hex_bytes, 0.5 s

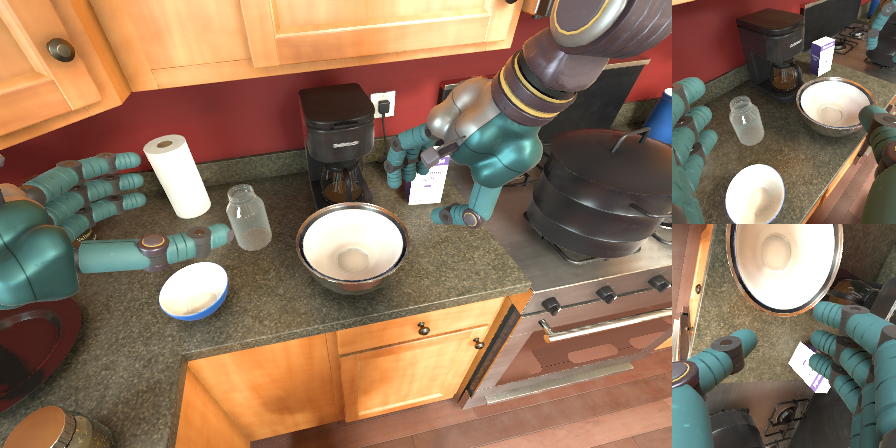R 150 366 480, -28 87 40, -49 -49 72, 67, tips 0 -49 232, 37 47 235, 0 47 234, -37 47 235. L -279 299 382, 53 30 79, 82 7 -57, 189, tips 0 111 233, 37 -106 235, 0 -106 235, -37 -106 235. Camera 644, -4 67 74, 100 5 0

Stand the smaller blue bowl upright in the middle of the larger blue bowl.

3148CE69B73480880B9748007B480080083E8018008468018008568014B873688EA495455D02018007E98008008237FE8008237FE8008237FE
